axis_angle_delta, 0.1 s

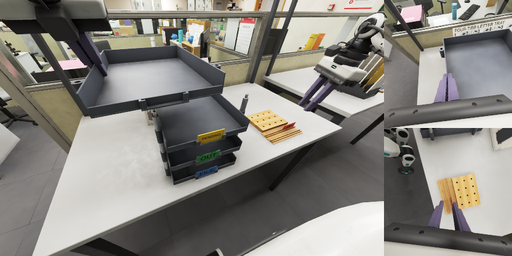R 417 -634 173, 12 11 -99, 93 -35 7, 28. L 551 62 351, 58 0 -81, 1 -100 1, 3. Base. Head -21 41. Camera 149 -30 457, 70 -27 -66, -36 -93 0

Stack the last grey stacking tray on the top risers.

right position: 1.3 -2.6 -3.3; rotation: -0.34 0.23 0.91 10.7
left position: 0.2 -6.0 0.1; rotation: -0.89 -0.18 -0.43 1.2; gripper: 0.0
base: 0.0 0.0 0.0
head: -0.1 0.0
